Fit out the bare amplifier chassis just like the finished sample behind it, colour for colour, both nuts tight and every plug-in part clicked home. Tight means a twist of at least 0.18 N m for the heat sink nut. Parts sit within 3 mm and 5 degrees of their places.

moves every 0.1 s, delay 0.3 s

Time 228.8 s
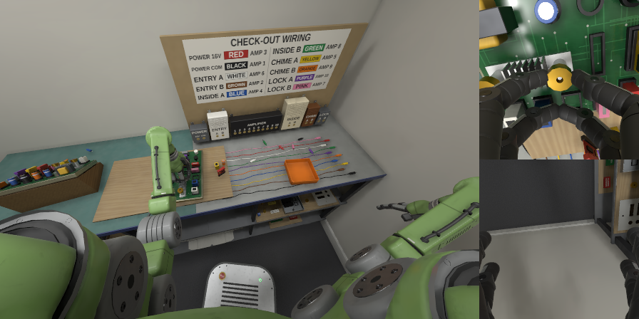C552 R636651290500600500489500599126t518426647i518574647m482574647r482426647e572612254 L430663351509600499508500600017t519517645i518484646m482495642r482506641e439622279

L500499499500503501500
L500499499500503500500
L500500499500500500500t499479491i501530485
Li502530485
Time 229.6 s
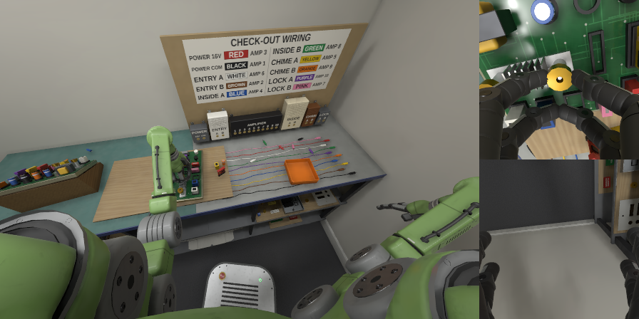C552 R636651290500600500489500599126t518426647i518574647m482574647r482426647e572612254 L430663351508600499512500599017t519517646i518483646m482495642r482506642e439622279

Lt499490496i501515494m500509496r500491496
Lt501500500i500500501m500500501r500499500
L500498499t500501500i500499500m500499500r500501500
Lt500502500i500499500m500499500r500501500e500496500
Li500499499m500498499r500502499
Lt500503500i500498500m500497500r500503500
L499497499t500509500i500491499m500485502r500514502
L499492499t499515500i500486500m500477503r500522504
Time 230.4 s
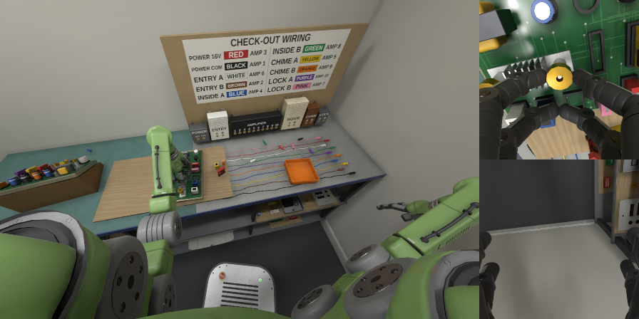C552 R636651290500600500489500599126t518426647i518574647m482574647r482426647e572613254 L430664351508600499512500599022t519519646i518481647m482493643r482508642e439622279

L501489502500494499500t499516500i500484500m500475503r500524503
L503489507500484499500t499509500m500482502r500517502
L505489514501472498500r500510501
L508490519501462497500
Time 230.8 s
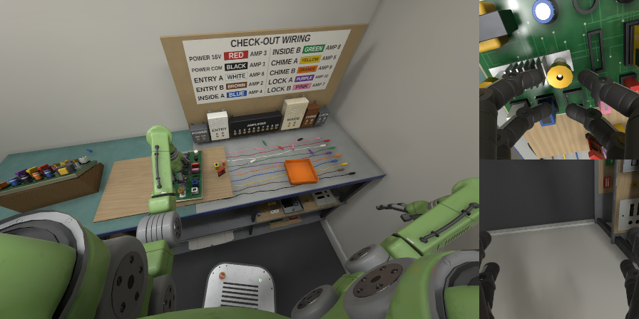C552 R636651290500600500489500599126t518426647i518574647m482574647r482426647e572613254 L430662352509600499511500599044t519531646i518471646m482477645r482523645e439620280

L508490521501456496500m500498500
L507490521502454496500
L506492520503453497500r500501500
L506493519503454498500
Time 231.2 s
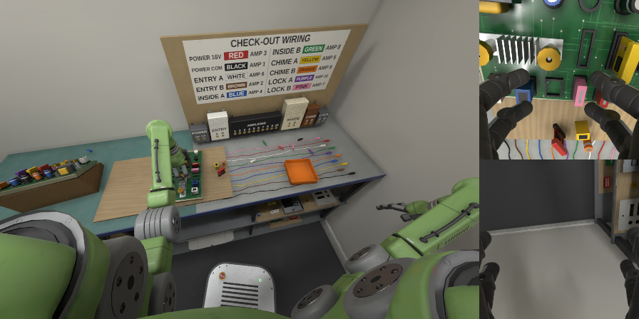C552 R636651290500600500489500599126t518426647i518574647m482574647r482426647e572613254 L433657359511599504465500594058t518537646i518463646m482464646r482536646e439615283

L505493518503454498500
L505494517504454499500
L505495516504454500500
L505495515505454500500
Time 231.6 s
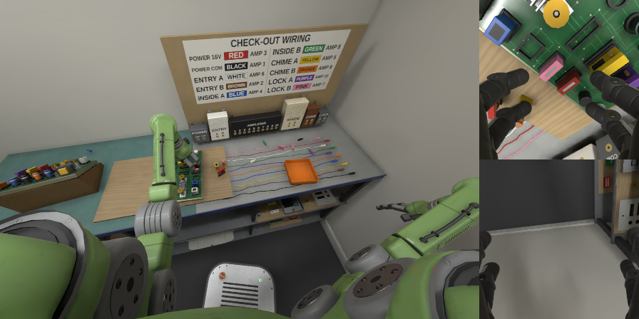C552 R636651290500600500489500599126t518426647i518574647m482574647r482426647e572613254 L436654368508599515412500548058t518537646i518463646m482463646r482537646e441612285

L505496514505454500500
L506497513504454501500
L506498511503460501500
L504498508503470501500
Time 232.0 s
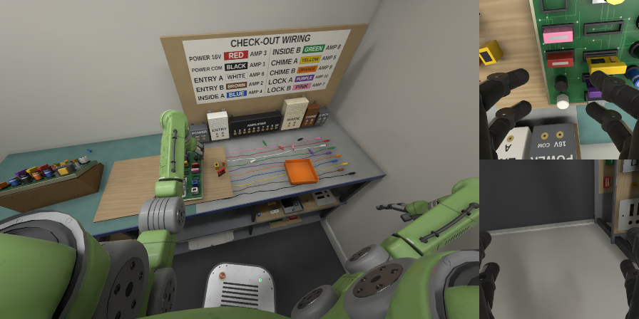C552 R636651290500600500489500599126t518426647i518574647m482574647r482426647e572613254 L438652376495597522402500479058t518537646i518463646m482463646r482537646e445610288

L502498504502481501500
hold
hold
hold
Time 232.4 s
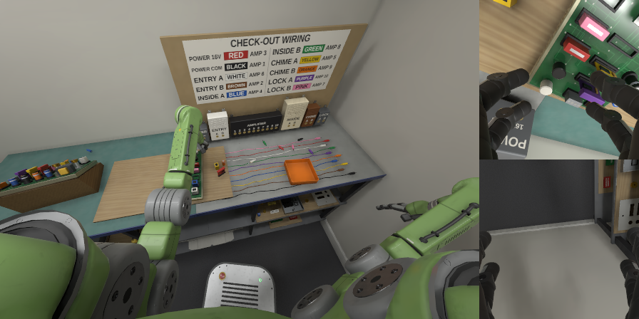C552 R636651290500600500489500599126t518426647i518574647m482574647r482426647e572613253 L440651380482596520427500432058t518537646i518463646m482463646r482537646e448606292

L499500499500500500500 B498496500
B495485500
B490471500
B486460500
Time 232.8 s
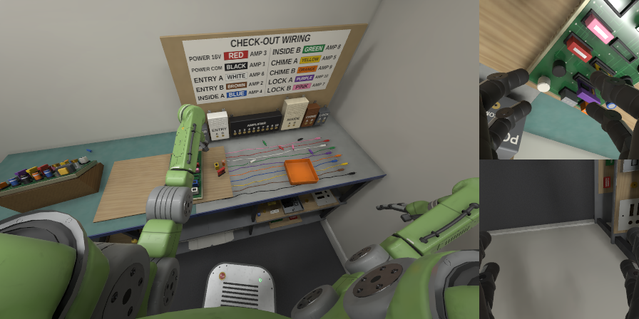C552 R636651290500600500489500599126t518426647i518574647m482574647r482426647e572613253 L440651381481596520429500429058t518537646i518463646m482463646r482537646e449606292

L508495496 B484454500
B484454500
B486459500
B490469500
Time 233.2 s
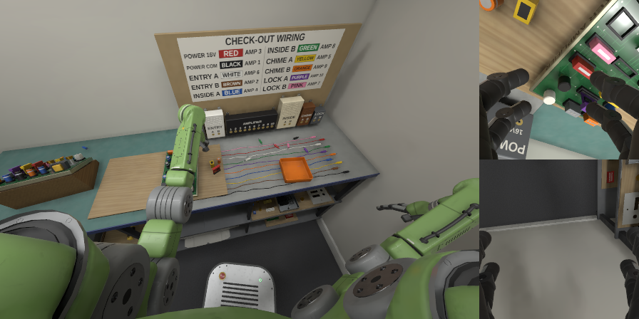C552 R637651289500600500489500599126t518426647i518574647m482574647r482426647e577613251 L441652380481596519429500429058t518537646i518463646m482463646r482537646e453606290

B494483501
hold
hold
hold
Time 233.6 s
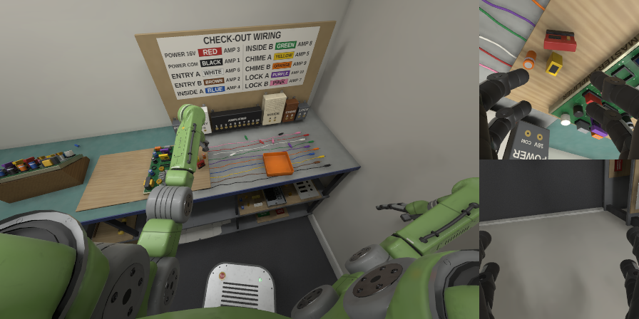C552 R634652291499600500489500599126t518426647i518574647m482574647r482426647e569613255 L438651382480596520429500429058t518537646i518463646m482463646r482537646e445606294

hold
hold
hold
hold
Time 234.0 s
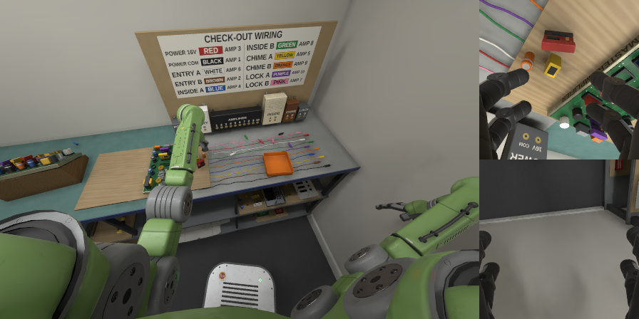C552 R636651290500600500489500599126t518426647i518574647m482574647r482426647e573613253 L440652381481596519429500429058t518537646i518463646m482463646r482537646e450606292

hold
hold
hold
L499507499500501500500
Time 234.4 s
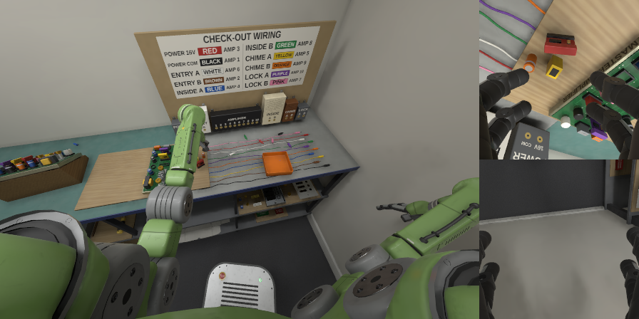C552 R635652290500600500489500599126t518426647i518574647m482574647r482426647e571613254 L440651381480596520429500429058t518537646i518463646m482463646r482537646e447606293

L500514499500503500500
L499518500500504500500
L497518500500504500500
L497518500501504500500
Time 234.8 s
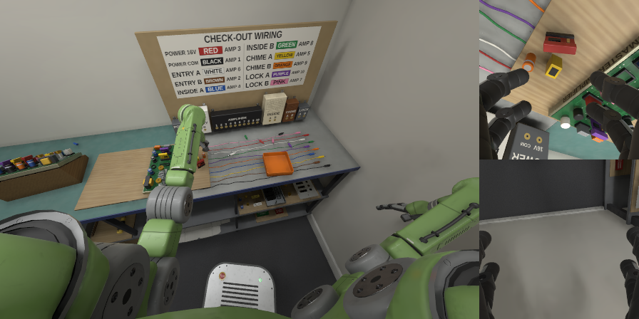C552 R636651290500600500489500599126t518426647i518574647m482574647r482426647e572613254 L440654381481596519428500430058t518537646i518463646m482463646r482537646e448608292

L498517500501503500500
L498510500
L499503499
hold
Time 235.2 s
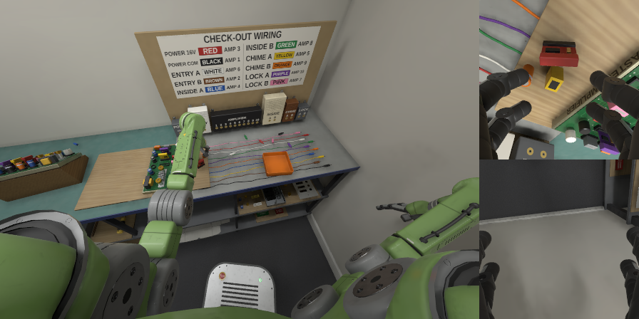C552 R636651290500600500489500599126t518426647i518574647m482574647r482426647e572613254 L440662381482596521424500435058t518537646i518463646m482463646r482537646e448611291

hold
hold
hold
L500505499500501500500t500495500i500505500m500505500r500495500
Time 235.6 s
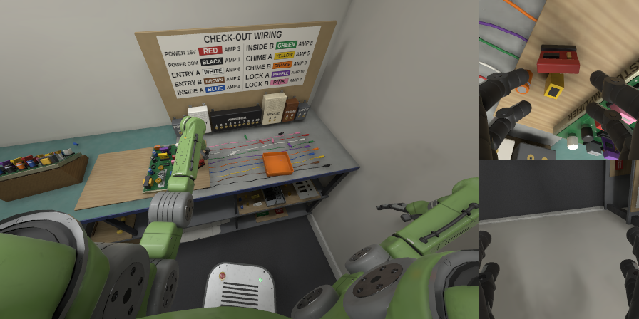C552 R636651290500600500489500599126t518426647i518574647m482574647r482426647e572613254 L439663381482596521424500435058t518537646i518463646m482463646r482537646e448612291

L501509499t500489500i500511500m500511500r500489500
L501509499t500488500i500512500m500512500r500488500
L500506499500500499500t500489500i500512500m500512500r500488500
Lt501500500i500501500m500501500r500499500
Lt500491497i500515496m500512496r500488496
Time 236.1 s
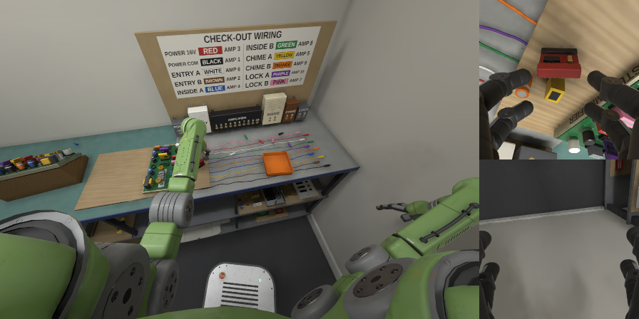C552 R636651290500600500489500599126t518426647i518574647m482574647r482426647e572613254 L440666381482596521423500436045t518530646i518469646m482469646r482531646e448613291

Lt500481492i500530488m500525489r500475489
Lt500473489i500539482m500533484r500467484
Li500538483m500523489r500477489
L498498498500499500500t500471489i500541482m500516493r500484493
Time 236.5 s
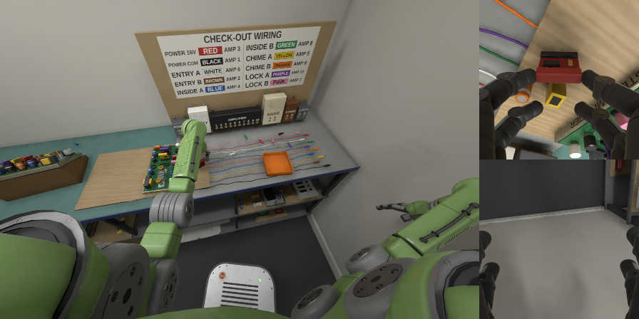C552 R636651290500600500489500599126t518426647i518574647m482574647r482426647e572613254 L440667381483596521423500436039t518527646i518472646m482480645r482520645e448613291

L492488498500491500500m500515493
L485478497500480500500
L477476496500468500500
L471478495500460500500
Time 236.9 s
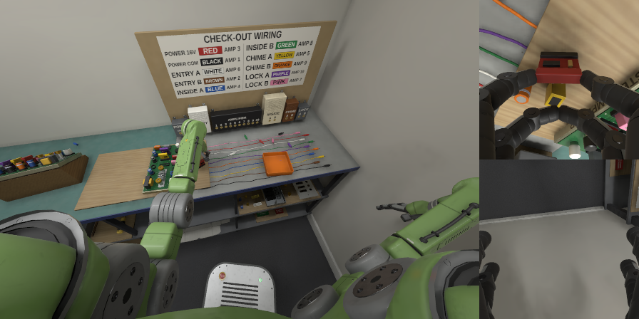C552 R636651290500600500489500599126t518426647i518574647m482574647r482426647e572613254 L439667381482596520425500434037t518526646i518472646m482495639r482505639e447612292

L469484494500456500500
L469489493499455500500e490482521
L470491493499455500500e488487522
L471492493500455501500e486488522
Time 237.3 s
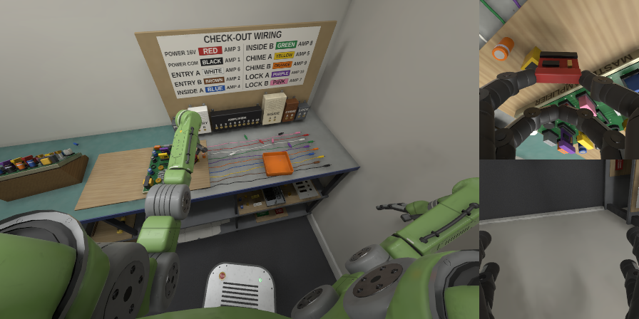C552 R636651290500600500489500599126t518426647i518574647m482574647r482426647e572613254 L429657379475596509467501406037t518525646i518472646m482495640r482505640e445603298

Re500499501 L472493493500455501500e484490521
L473494493500455500500
L473496494500455500500
L474497495500455500500
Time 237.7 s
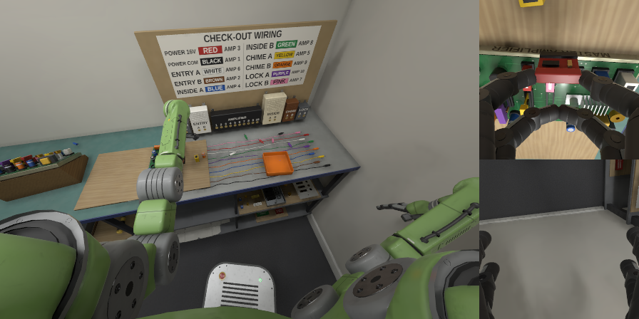C552 R636651290500600500489500599126t518426647i518574647m482574647r482426647e572612253 L416653376474596490535500406037t518525646i518472646m482495640r482505640e439597306

L475498495501455500500
L476500496501456501500
L477504496500458501500
L479508497500462500500
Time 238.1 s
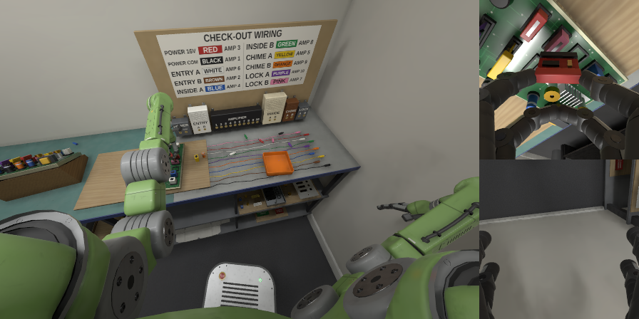C552 R636650290500600500489500599126t518426647i518574647m482574647r482426647e572612253 L405651374487596475586499450037t518525646i518472646m482495640r482505640e429586314

L487513498501475500500
L494515499501488500500
L499510499
L500502499
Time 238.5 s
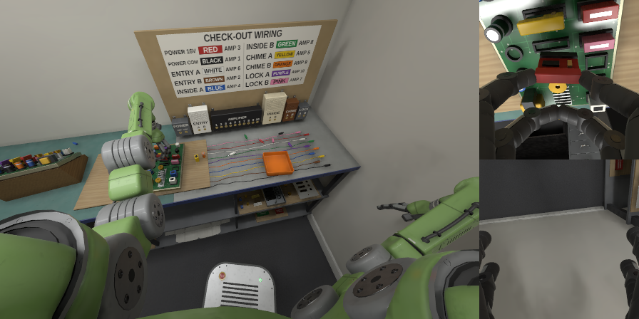C552 R636650290500600500489500599126t518426647i518574647m482574647r482426647e572612253 L396654372503596471600500507037t518525646i518472646m482495640r482505640e420584318

hold
hold
hold
hold
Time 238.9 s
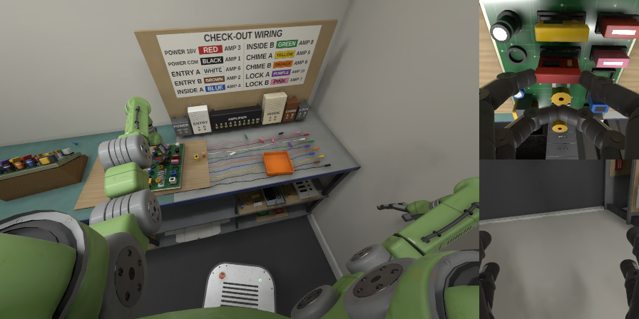C552 R636650290500600500489500599126t518426647i518574647m482574647r482426647e572612253 L395658372504596472599499513037t518525646i518472646m482495640r482505640e419585318

L501499499
L502498498
hold
hold
hold
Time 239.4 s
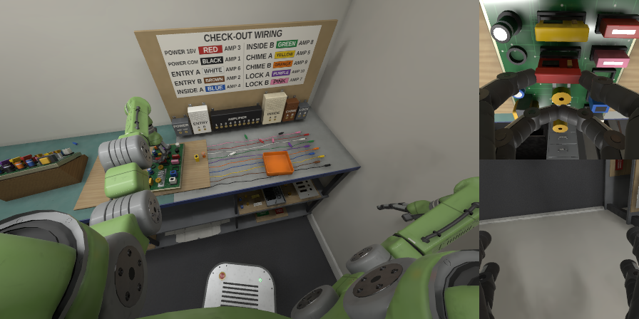C552 R636650290500600500489500599126t518426647i518574647m482574647r482426647e572612253 L395658373504596472599499513037t518525646i518472646m482495640r482505640e420585318

hold
L500500498501499501500t500468486i501548475m500521487r500479487
L501500497502499502500t500467485i501549474m500523486r500478486
L502500497502500501500i501549473
L501502497
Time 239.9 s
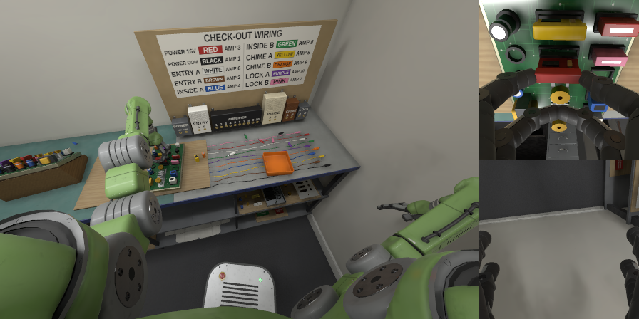C552 R636650290500600500489500599126t518426647i518574647m482574647r482426647e572612253 L395658372504596473599500513037t518525646i518472646m482495640r482505640e420586317

L500504498501500500500r500477485
L500507499
L500509499
L500510498
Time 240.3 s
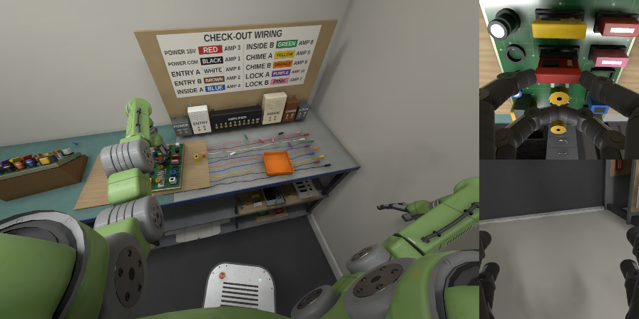C552 R636650290500600500489500599126t518426647i518574647m482574647r482426647e572612253 L396659372503597475599501514037t518525646i518472646m482495640r482505640e421588316

L500512496499500500500
L500513496
L500513496
L500511497
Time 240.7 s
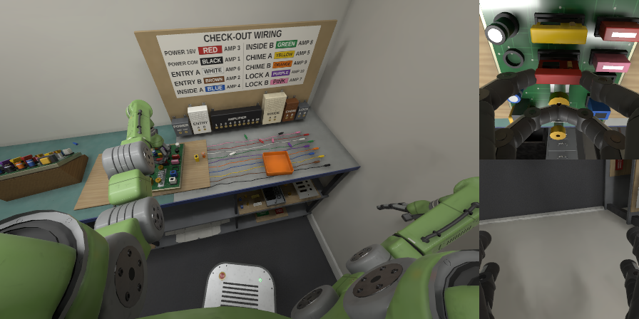C552 R636651290500600500489500599126t518426647i518574647m482574647r482426647e572612254 L395660373502597476599501514037t518525646i518472646m482495640r482505640e420589316

L500512496t501466484i500548475
hold
hold
L499499500t500482494i500527491m500512494r500488494e500499503
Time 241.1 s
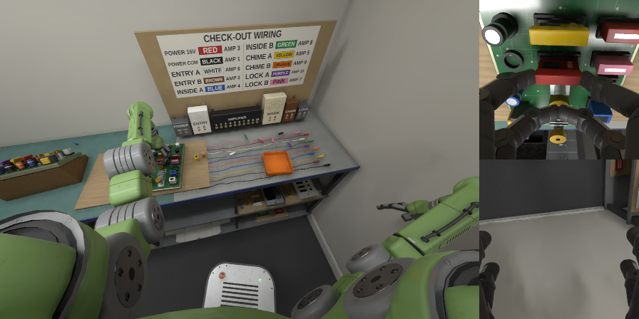C552 R636651290500600500489500599126t518426647i518574647m482574647r482426647e572612255 L395662373502597477599501514037t518525646i518472646m482495640r482505640e420590317

L500498499t499500500i500501500m500501500r500499500e500502502
L500499499t499501500i500500499m500499500r500501500e501504500
L500497497t500502500i500499500m500499500r500501500
Lt500501500i500499500m500499500r500501500
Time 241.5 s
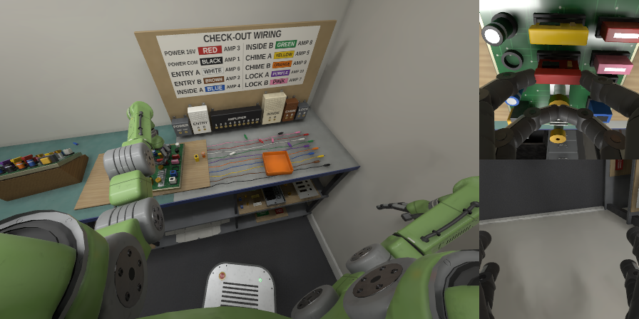C552 R636650290500600500489500599126t518426647i518574647m482574647r482426647e572611254 L396661373502597476599501514038t518525646i518471646m482495640r482505640e420590316

L500496497t500502500i500499500m500498500r500502500
L500490498t500508500i500493500m500484503r500515503
L502485499500502499500t500508500m500479504r500521504
L509484502499510499500t501505501i500496501m500480505r500520505
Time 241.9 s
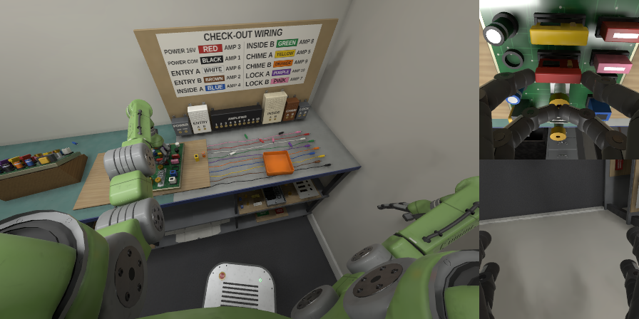C552 R636650290500600500489500599126t518426647i518574647m482574647r482426647e572611253 L396660372503597475599501514043t518528646i518469646m482492641r482508641e421590315

L518486506497520500500t501500501i500500501m500487503r500514503
L529495510496531501500t500498500i500503500m500493501
L538505513495540501500t500498500m500496501r500504501
L542510515495545502500
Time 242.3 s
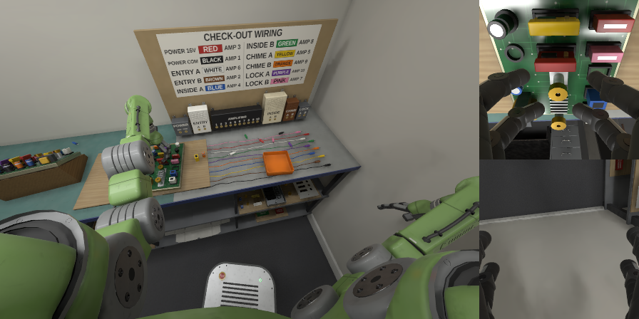C552 R636650290500600500489500599126t518426647i518574647m482574647r482426647e572611254 L399654373501597474600500503056t518536646i518463647m482472646r482527645e424586317

L543513516495546503500
L543515516496545503500r500501500
L541514516497543503500
L534513513498536503500
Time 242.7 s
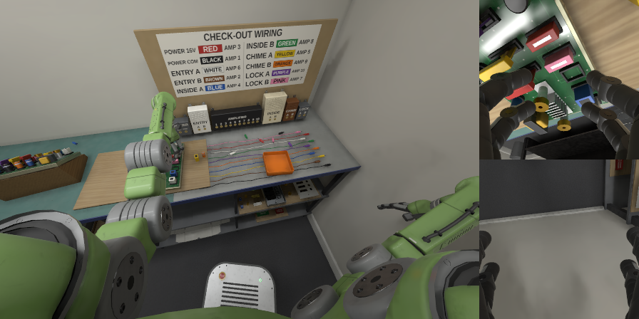C552 R636650290500600500489500599126t518426647i518574647m482574647r482426647e572611253 L414656379481594472583501444051t518533647i518466646m482467647r482533647e438593320

L524512508499526503500
L512508503500513502500
L503502500501504500500
hold
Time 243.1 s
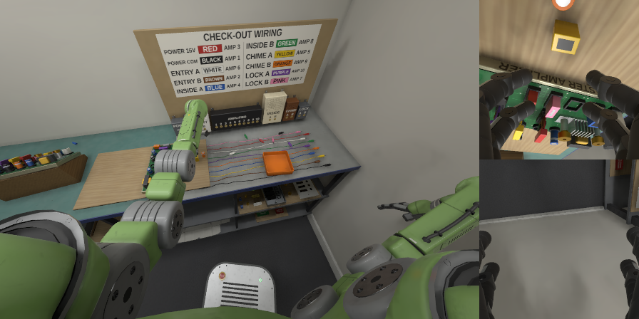C552 R636650289500600500489500599126t518426647i518574647m482574647r482426647e572611253 L430663386463592484538500407051t519533647i518466646m482467647r482533647e450602318

hold
hold
hold
L499500499
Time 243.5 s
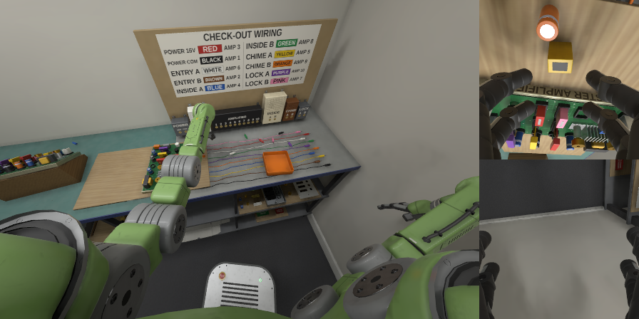C552 R636650290500600500489500599126t518426647i518574647m482574647r482426647e572611253 L432664387461591488531500405051t519533647i518466646m482467647r482533647e451603318

L498500499
hold
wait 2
L500506498499501500500t500494500i500505500m500506500r500494500
L500512498t500489500i500511500m500512500r500489500
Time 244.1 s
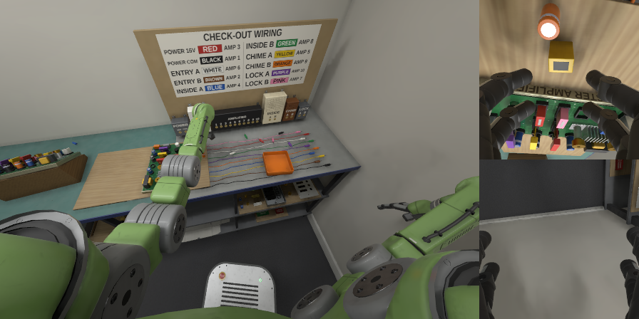C552 R636650290500600500489500599126t518426647i518574647m482574647r482426647e572611253 L432664387461591488531500405051t519533647i518466646m482467647r482533647e451603318

L499512498500501500500t500488500i500512500m500513500r500488500
L499508499t500488500i500512500m500513500r500488500
L499504499t500488500i500512500m500513500r500487500
Lt500495500i500512500m500506500r500489500
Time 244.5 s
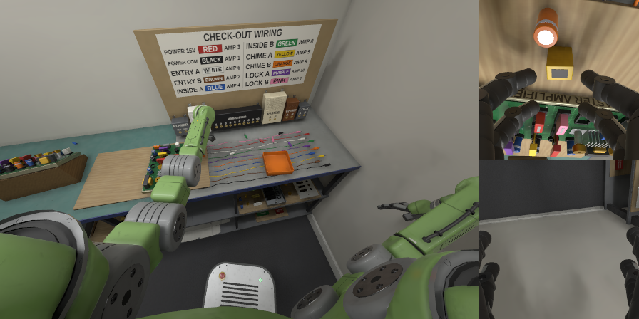C552 R636650290500600500489500599126t518426647i518574647m482574647r482426647e572611253 L432668387461591487530499405033t519524647i518475646m482476647r482525647e451604318

Lt500501500i500499500m500506500r500494500
L499500498t500492497i500509497m500508497r500494497
Lt500480492i500523490m500522490r500481490
Lt500471486i500536481m500531480r500470481
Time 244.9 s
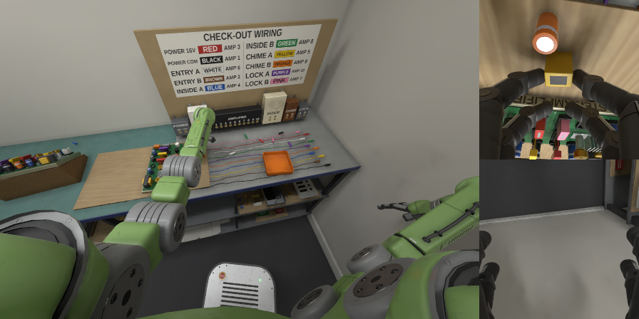C552 R636650290500600500489500599126t518426647i518574647m482574647r482426647e572611254 L432669387461591488530500404023t519519648i518480648m482486647r482512647e451604318

Lt500471484i500540477m500529480r500471481
Lt500471485i500541477
Lr500473483
L499498498500499500500t500473486m500527482
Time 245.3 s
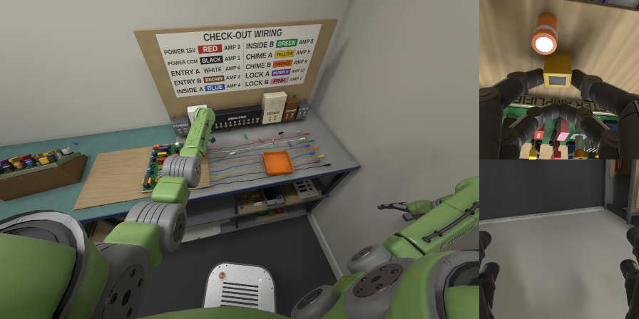C552 R636650290500600500489500599126t518426647i518574647m482574647r482426647e572611253 L432669387461591488530500404019t519515647i518480647m482496643r482506643e451605318

L495492494500491500500
L489485489500482500500
L483482483500471500500
L479482478500463500500e482480508
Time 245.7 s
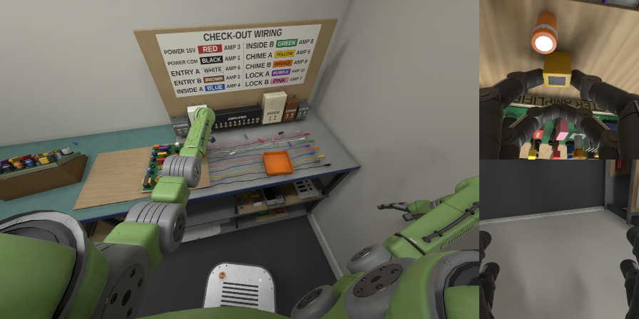C552 R636650289500600500489500599126t518426647i518574647m482574647r482426647e572611253 L431668386462591485535500406019t519515647i518480647m482496643r482506643e450603318

Re500501501 L477480477500460500500e478481505
L477480477500459500500
L478482477500458499500e474486500
L479486477500459499500
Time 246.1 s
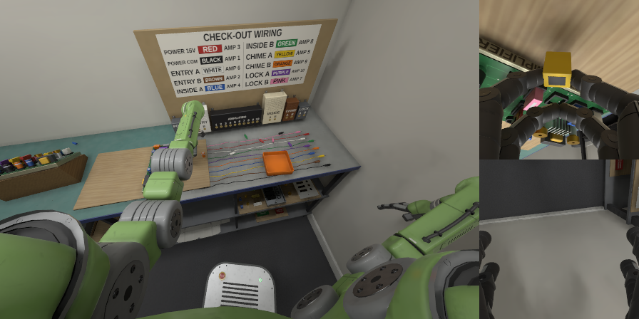C552 R636650289500600500489500599126t518426647i518574647m482574647r482426647e572612253 L423661378473591469576501435019t519515647i518480647m482496643r482506643e443596320

L479496479499461500500e475494495
L481505481499464500500e477502494
L488513487499477500500e485507496
L495513494500490500500e493507499
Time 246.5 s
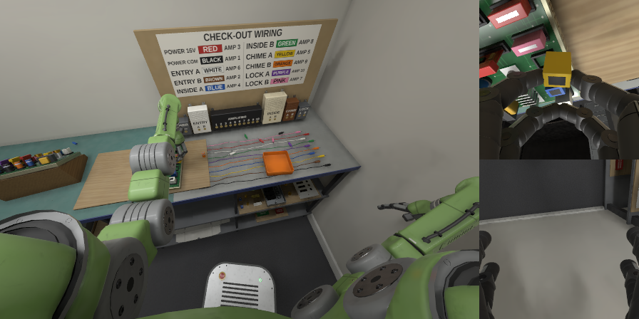C552 R636649289500600500489500599126t518426647i518574647m482574647r482426647e572611253 L415655369496592460600500491019t519515646i518480647m482496643r482506643e432591318

L498509496500496500500e497506500
L500502498e499502501
Le500500502
hold
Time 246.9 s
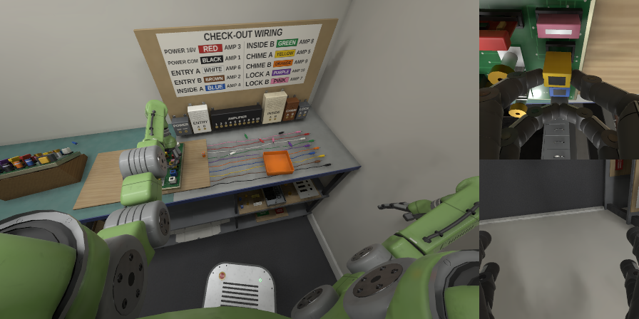C552 R636649290500600500489500599126t518426647i518574647m482574647r482426647e572611253 L412660365505591460599500514019t519515646i518480647m482496643r482506643e428593316

hold
hold
L501500499t500471485i500543474m500529480r500471481
L503500498500500502500
L503501498
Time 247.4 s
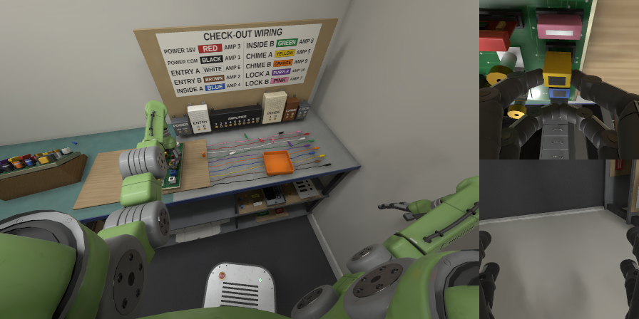C552 R636649290500600500489500599126t518426647i518574647m482574647r482426647e572611254 L412660365505591460599500514019t519515646i518480647m482496643r482506643e428593316

L501503498
L500505498500501501500
L499507498
L500509498500500500500
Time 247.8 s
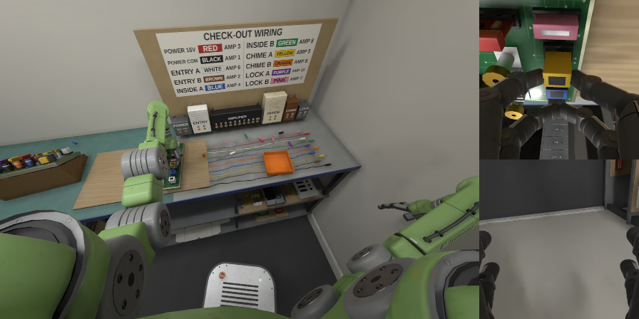C552 R636649290500600500489500599126t518426647i518574647m482574647r482426647e572611254 L413661365504591460599502514019t519515647i518480647m482496643r482506643e429594316

L500511497
L500512496
L500513496
L500511497
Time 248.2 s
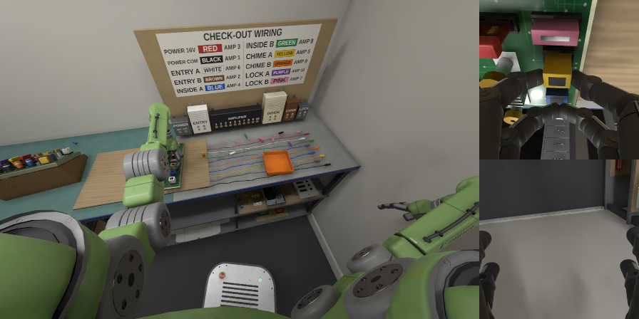C552 R636649290500600500489500599126t518426647i518574647m482574647r482426647e572611254 L412663366502592460599503513019t518515646i518480646m482496643r482506643e429596317

L500512495t500470484i500542476
hold
hold
hold
